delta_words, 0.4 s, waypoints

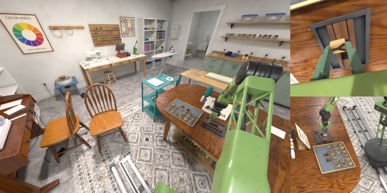R 692 809 680, 0 100 0, 69 0 73, 35. Base. Camera 879, 0 59 81, 100 0 0

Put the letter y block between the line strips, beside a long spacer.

R right 56 down 16 near 36 cw 1 close 13 B500500500
